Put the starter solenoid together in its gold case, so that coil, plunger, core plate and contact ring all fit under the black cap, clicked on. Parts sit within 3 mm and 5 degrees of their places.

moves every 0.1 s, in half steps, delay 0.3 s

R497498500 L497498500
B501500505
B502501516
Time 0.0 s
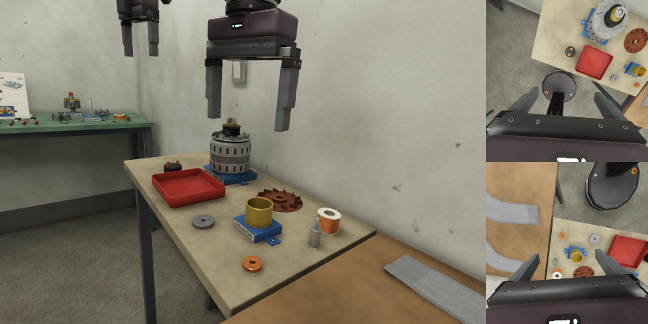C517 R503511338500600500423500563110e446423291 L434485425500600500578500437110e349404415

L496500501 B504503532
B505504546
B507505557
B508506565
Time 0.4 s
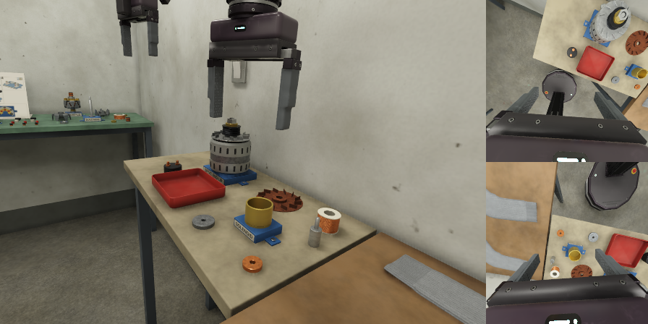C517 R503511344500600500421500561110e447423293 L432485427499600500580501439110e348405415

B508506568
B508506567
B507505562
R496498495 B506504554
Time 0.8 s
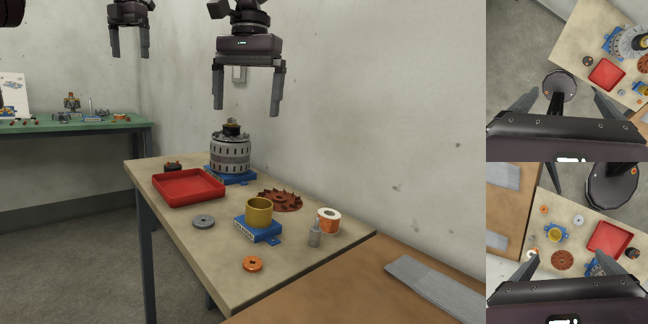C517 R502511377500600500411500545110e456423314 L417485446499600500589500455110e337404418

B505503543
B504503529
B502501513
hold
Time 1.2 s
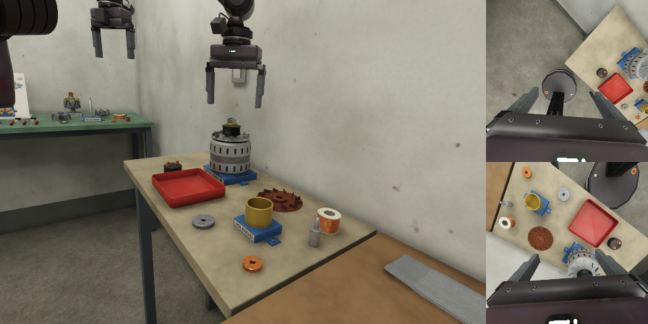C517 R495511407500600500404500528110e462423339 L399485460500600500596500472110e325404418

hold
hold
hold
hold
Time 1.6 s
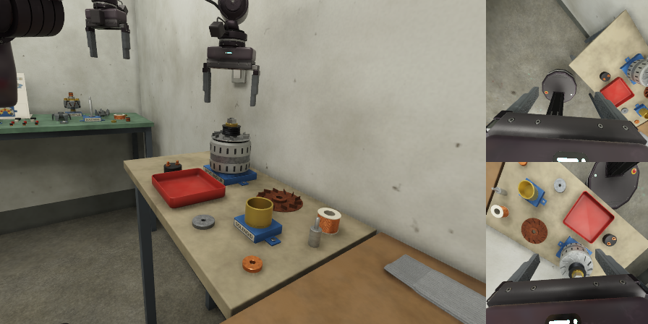C517 R494511414500600500403500525110e462423346 L395485463500600500597500476110e322404418

hold
hold
hold
R507504489500500500460
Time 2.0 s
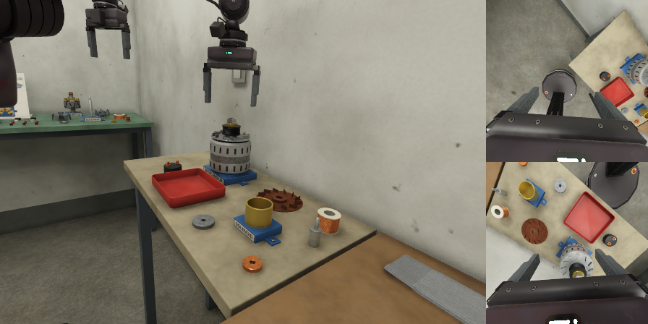C517 R494511413500600500403500525110e462423346 L395485463500600500597500475110e322404418

R518512484500498500460
R533526471502496499460
R552536459502496499500
R564540449500494500500
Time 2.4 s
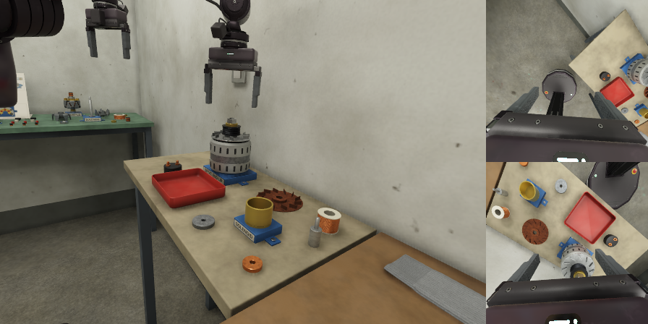C517 R495512412500600500403500525110e462424346 L395485462500600500597500475110e322404418

R568542444500494500466
R571544444502494499500
R571542444500494497500
R569542443499492498500e518518516
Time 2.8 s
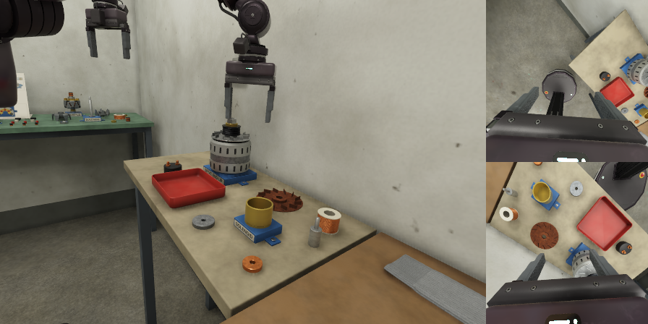C517 R507520403499600500402499521080e464427344 L395485462500600500597500475110e322404418

R569542443499492498500e522522521
R571544444500494500500e525530521
R571546444502496499500
R569548445500494497500
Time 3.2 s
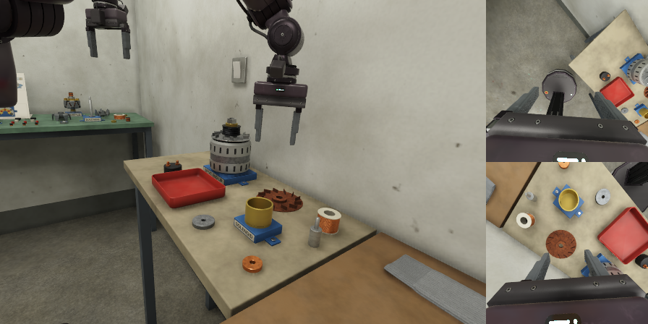C517 R524530391499600500401499515068e468431345 L395485463500600500597500475110e322404418

R567548447499494498500
R562550449499496498500
R555552457502496499500
R540544466502496499500
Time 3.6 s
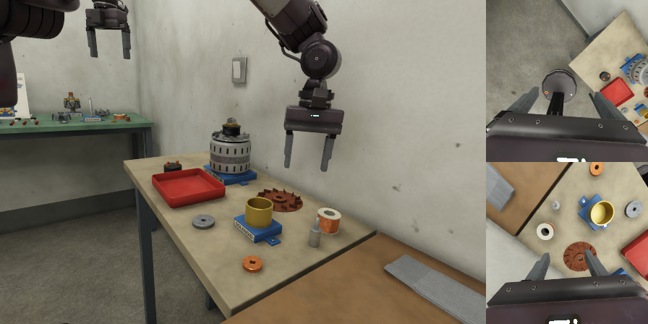C517 R540541379499600500401499511068e473438349 L395485462500600500597500475110e322404418

R523534477
R510520490
R499508496
hold
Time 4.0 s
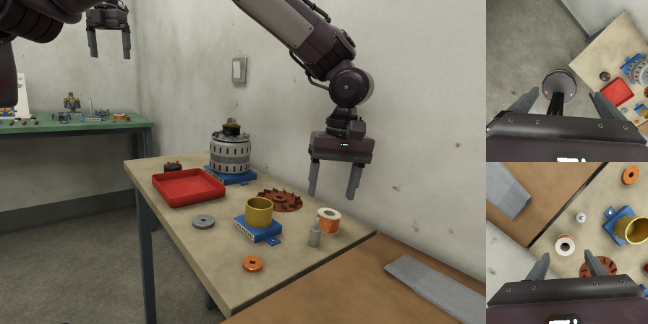C517 R551552370499600500400499508068e479451354 L395485463500600500597500475110e322404418

R494498499
hold
hold
hold
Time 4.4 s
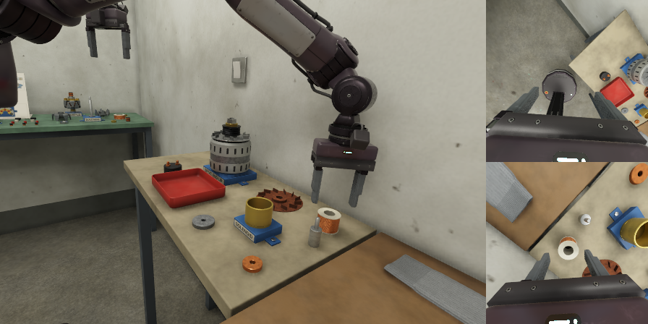C517 R552555369500600501400500508068e480454355 L395485463500600500597500475110e322404418

R495496497
R493504498499500498492
R492518499
R489526499
R492524496
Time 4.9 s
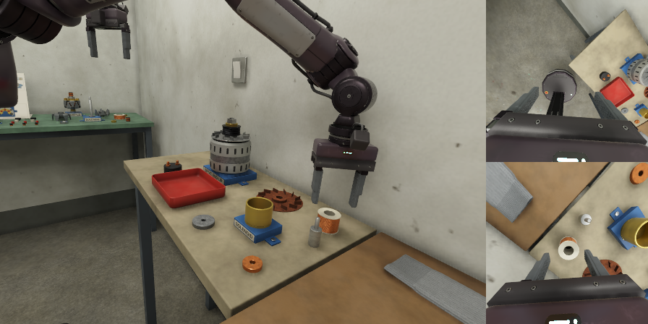C517 R552555369500600500400500508068e480454355 L395485463500600500597500475110e322404418

R493520498
R493514498
R495506497
hold
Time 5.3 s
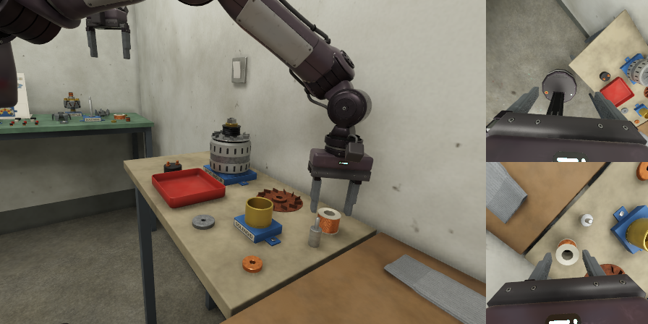C517 R551561370500600500400500508060e481457355 L395485463500600500597500475110e322404418

hold
R493498498
hold
hold
hold
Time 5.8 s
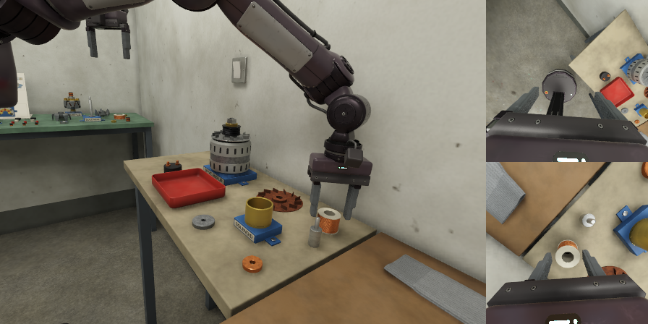C517 R552562370500600500400500508060e481458355 L395485463500600500597500475110e322404418

R493496498500500500460
R493496498500500500460
R495496497500500500460
hold
hold
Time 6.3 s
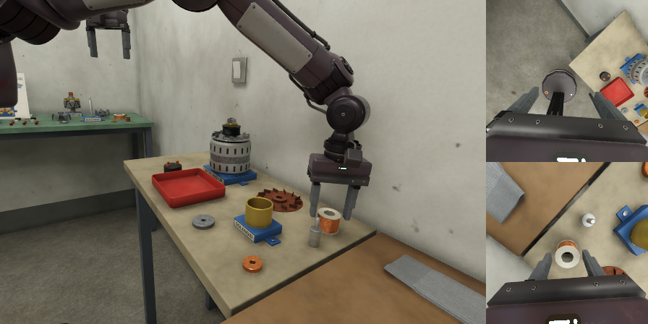C517 R551563370500600500400500508060e481458355 L395485463500600500597500475110e322404418

R493496498
hold
hold
R495496497500500500460
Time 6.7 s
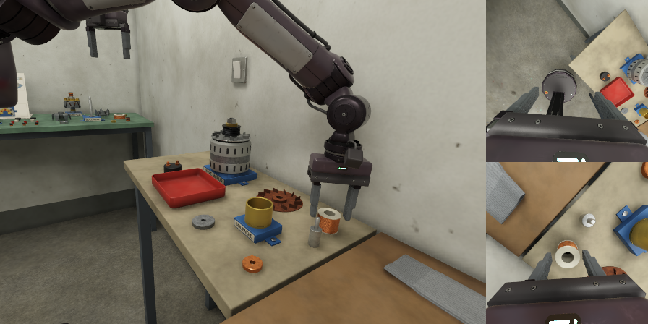C517 R552563370500600500400500508060e481459356 L395485463500600500597500475110e322404418

R495496497500500500490
R493494498502500499490
R490484497502500499490
R485472497500498500500
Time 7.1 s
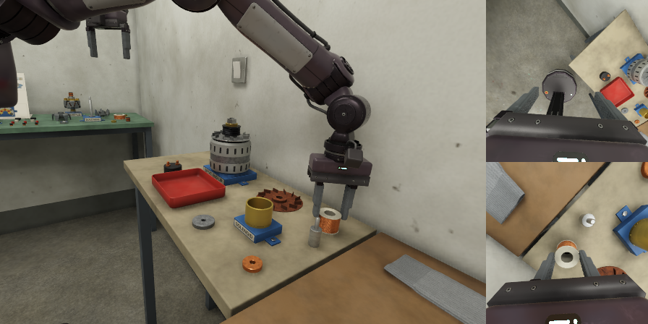C517 R552563370500600500400500508047e481459356 L395485463500600500597500475110e322404418

R470456498500496500500e487454487
R453444496500496500500e479434481
R440434492500494497500
R424434488499490496500
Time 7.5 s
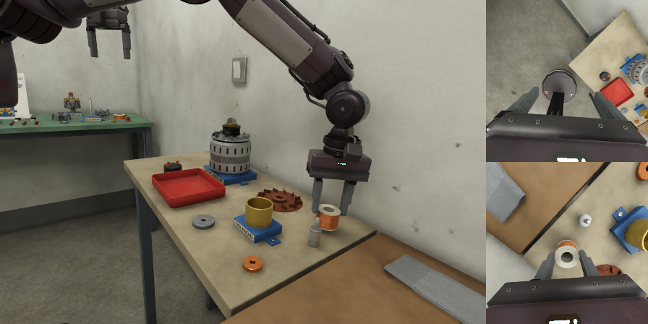C517 R550559370500600500400500507047e480456354 L395485463499600500597500475110e322404418

R415440486499488493500
R411448484501488492500
R411466484503488490500
R411488484500488490500
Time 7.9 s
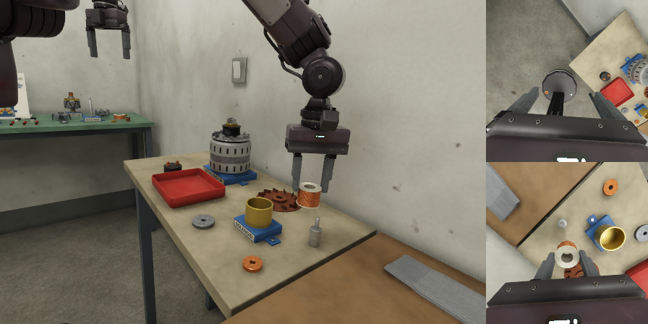C517 R536546368503600500400503501047e472438346 L395485463499600500597500476110e321404418

R427506489500490490500
R451518493500494490500
R475518497501498492500
R489510499
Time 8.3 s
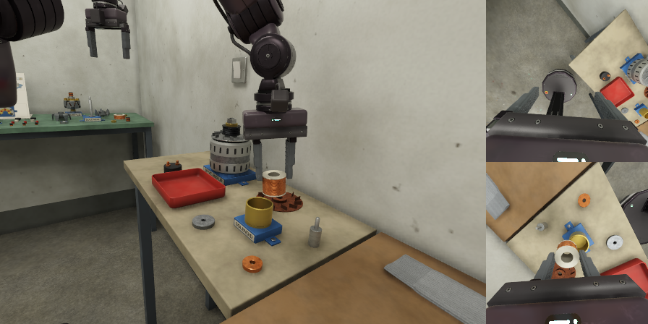C517 R519541365510599501401510493047e458425334 L395485462500600500597500475110e322404418

R496502498500500500500
hold
hold
hold
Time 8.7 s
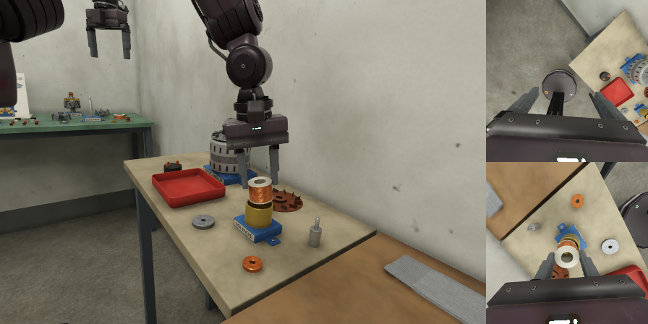C517 R513545365516599502402516491047e455424331 L395485463499600500597500475110e322405418

hold
R498496497
R495496497
hold
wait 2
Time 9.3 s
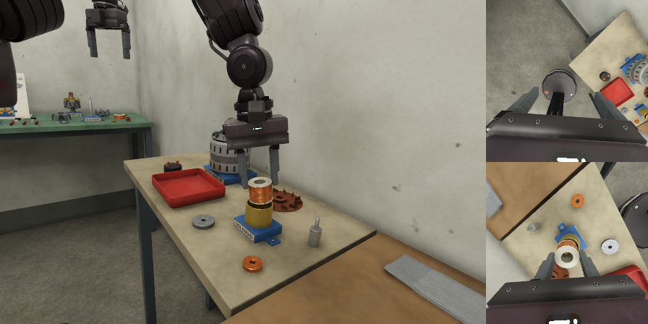C517 R513545365516599501402516490047e455424331 L395485463500600500597500475110e322404418

R497498500
R498500501
R497500500
hold
hold
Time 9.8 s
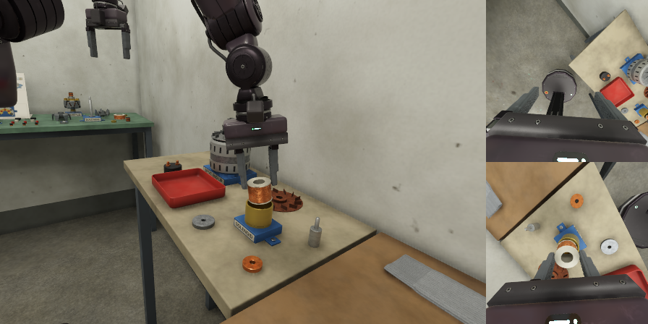C517 R512545365516599502402516490047e455424331 L395485463500600500597500475110e322404418

hold
R497498500
R500502500
R501504502
R500502500
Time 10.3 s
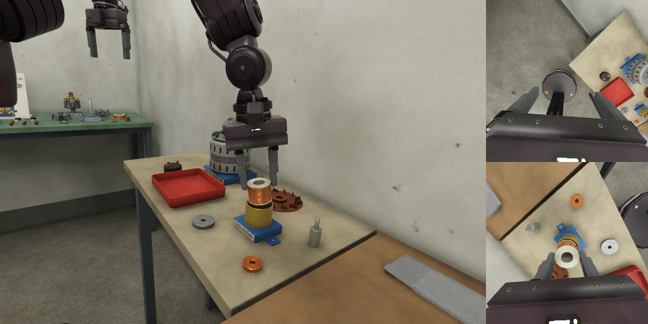C517 R512545365516599502402516490047e455424331 L395485463500600500597500475110e322404418

R494500499
R490498497
R490500497500500500500
R496504498500500503500
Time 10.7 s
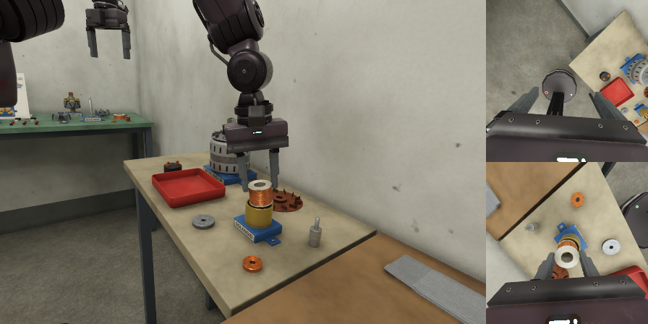C517 R513547365516599501402516490047e457425332 L395485463500600500597500475110e322404418

R497506500501500507500
R499506498499500511500
R500504500498500514500
R500504500500500513500
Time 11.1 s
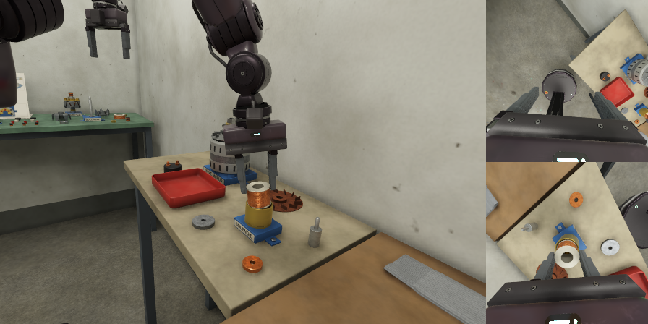C517 R512548365514599501401514490047e457425332 L395485463500600500597500475110e322404418

R500504500499500511500
R500504500499500508500
R499506498499500506500
R499506498
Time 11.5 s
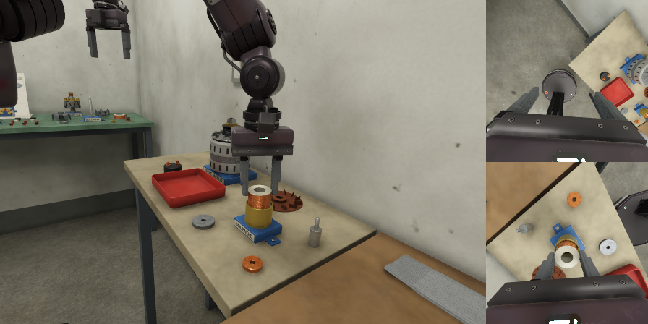C517 R513550365504600501401504490047e460428334 L395485463500600500597500475110e322404418

R499506498
R499506498500500500500
R499506498
R497506500
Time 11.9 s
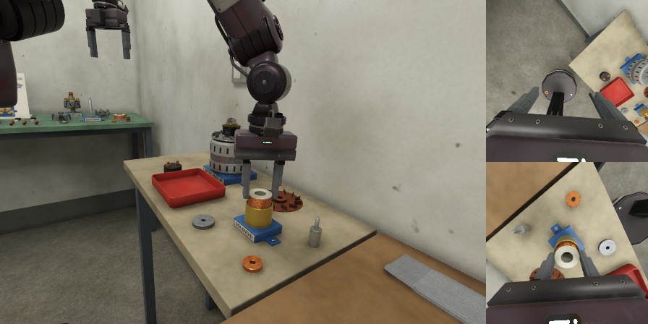C517 R513552365500600500400500490047e463430335 L395485463500600500597500475110e322404418

R496504498
hold
R497498500
hold
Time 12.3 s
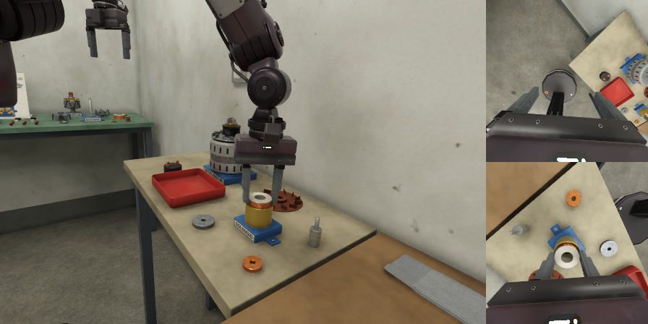C517 R513554365500600500400500490047e464431336 L395485463500600500597500475110e322404418

hold
R499498498500500500515
hold
hold
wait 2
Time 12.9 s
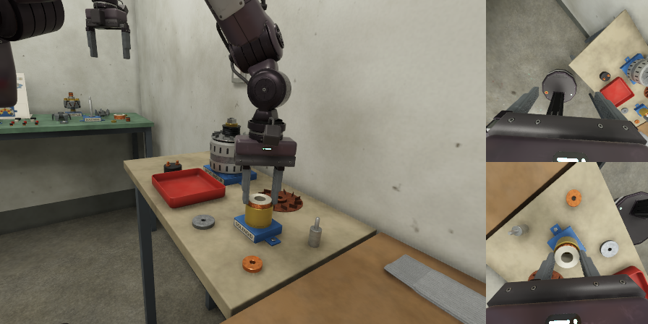C517 R513554365500600500400500490047e465432336 L395485463500600500597500475110e322404418

hold
R498494497
R502484496
R515474493500498500500
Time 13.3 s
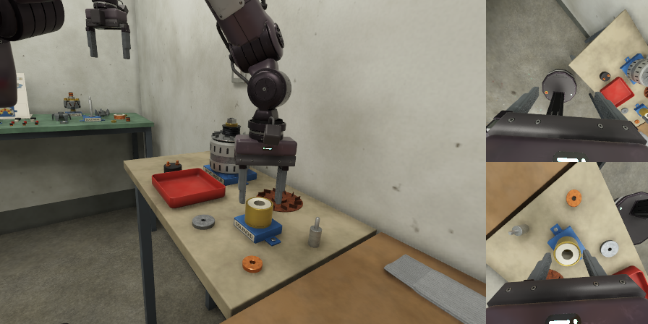C517 R513554365500600500400500490062e465432336 L395485463500600500597500475110e322404418

R536464484500494500500
R559464474500490500500
R574474467500486500500
R578488466500484500500
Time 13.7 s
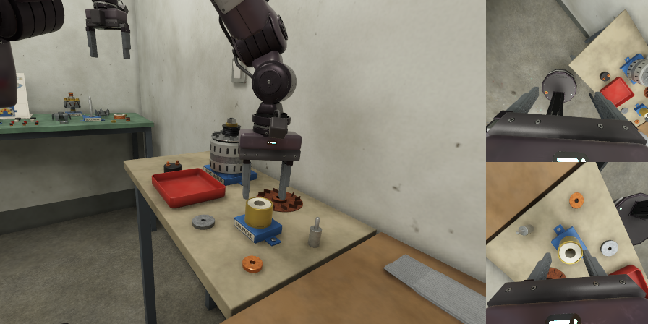C517 R516550364500600500401500489062e464430336 L395485463500600500597500475110e322404418

R575506469502484499500
R561518474502486499500
R538522483500492500500
R518520491
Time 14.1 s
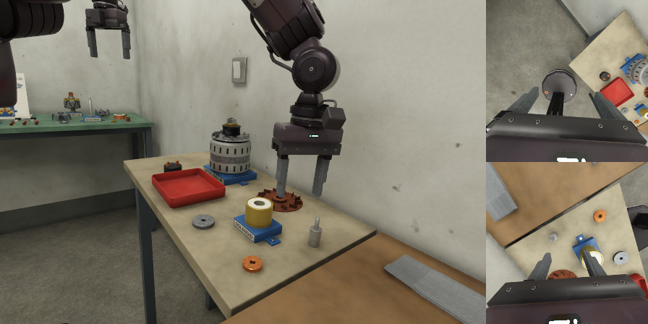C517 R533546357500600500402500478062e467432340 L395485463500600500597500475110e322405418

R505512496
R498504497
hold
hold
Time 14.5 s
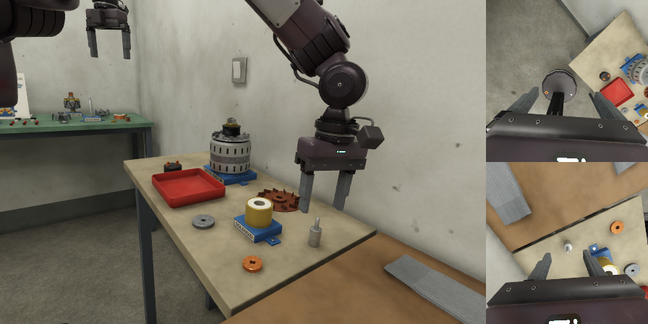C517 R541551354499600500404499473062e473440344 L395485463500600500597500475110e322404418

hold
R496514501500498500462
R494528502
R494530499
R494524499
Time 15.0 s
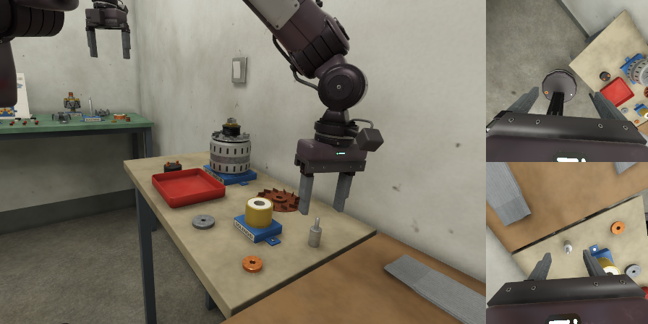C517 R541551354499600500404499474062e473441344 L395485463500600500597500475110e322404418

R496516498
R496512498
R496506498500500497500
hold
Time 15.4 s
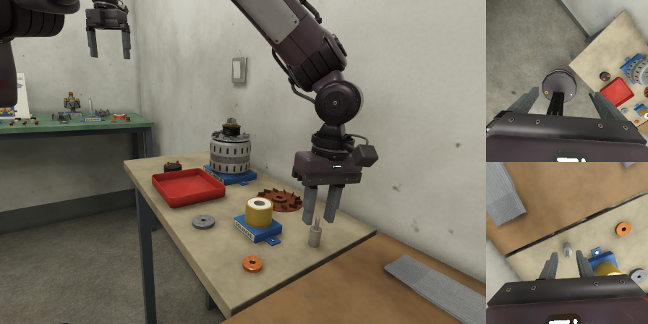C517 R540558355499600500404499473028e475444344 L395485463500600500597500475110e322404418

hold
hold
R499496498500500500476
hold
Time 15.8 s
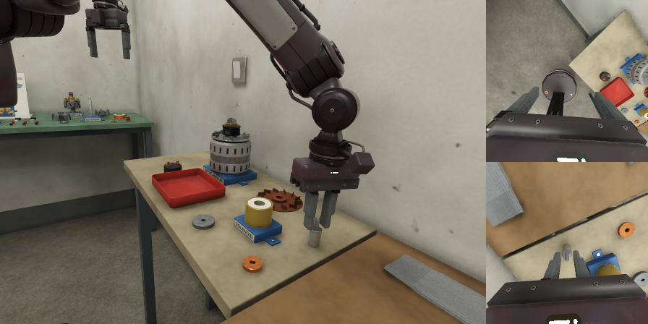C517 R540560355500600500404500473024e475445344 L395485463500600500597500475110e322404418

hold
hold
hold
hold
R496496498
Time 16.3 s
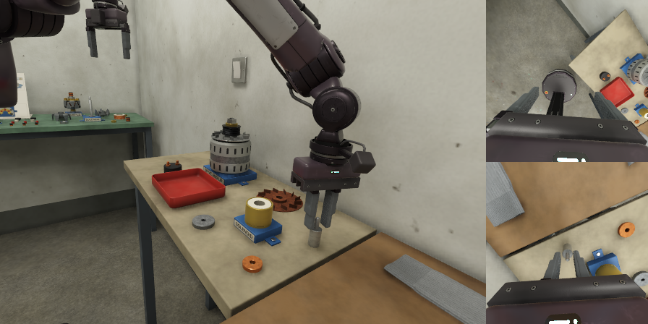C517 R540560355500600500404500473023e475445344 L395485463500600500597500475110e322404418

R494486499
R488468501
R473446508500496500500e481456502
R456428515500492500500
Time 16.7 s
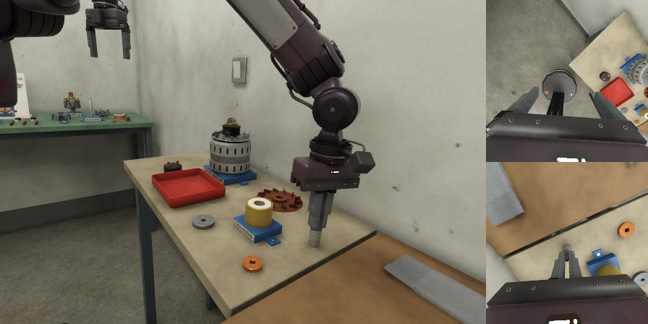C517 R540560355500600500404500473007e475445344 L395485463500600500597500475110e322404418

R441422522500490500500
R429428526501486502500
R421450529501484502500
R420476528500486500500
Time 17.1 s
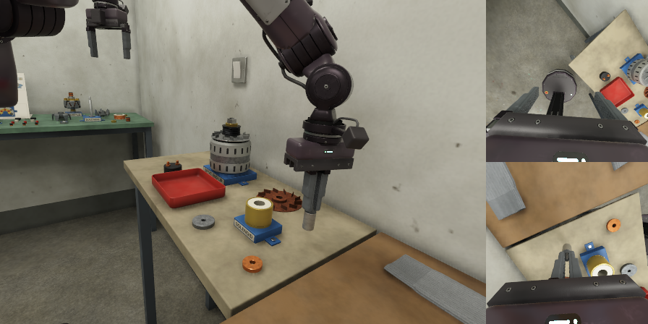C517 R535549357500600500405500470007e470435343 L395485463499600500597501475110e322404418

R436502522500490500500
R458518515501492502500
R479518506
R493510501
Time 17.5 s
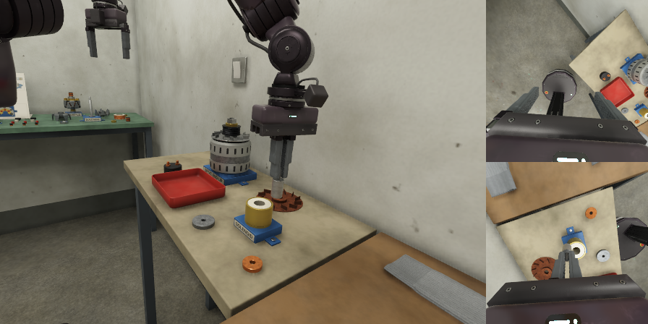C517 R519539363501600500408500460007e459423339 L395485463500600500597500476110e322404418

R496502498
hold
hold
hold
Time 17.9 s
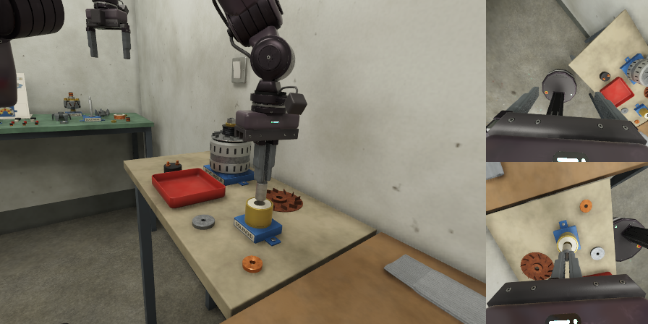C517 R513542365500600500410500457007e459423339 L395485463499600500597500475110e322404418

hold
R497502500
R496508498
R496508498
